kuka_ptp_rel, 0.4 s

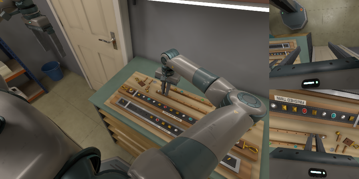R joints 78 30 -84 94 -100 90 -113, 636 -136 38, 0 0 -100, 7 100 0, 13. L joints 119 73 -84 124 -63 112 -123, 401 398 333, 0 0 -100, 0 100 0, 128. Torso joints 711. Base. Camera 118 -285 666, 54 39 -74, 51 -86 -8

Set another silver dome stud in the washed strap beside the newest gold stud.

R: PTP_REL {A1 0.99, A2 0.13, A3 0.48, A4 0.62, A5 0.93, A6 1.00, A7 0.42}
R: GRIP(0.0)
